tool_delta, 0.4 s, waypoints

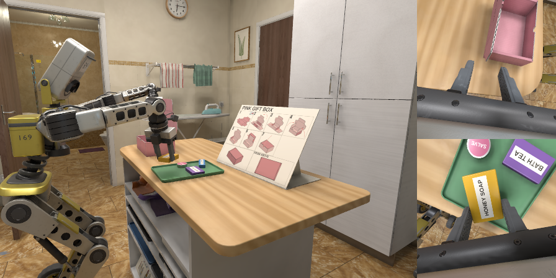R -168 243 938, 11 96 26, 92 0 -39, 49. L -326 126 1587, 30 76 -58, -89 0 -46, 43. Base. Camera 319, 0 18 98, 100 0 0

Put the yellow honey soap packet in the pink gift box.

R613410503489500539495 L500500500 B500500500
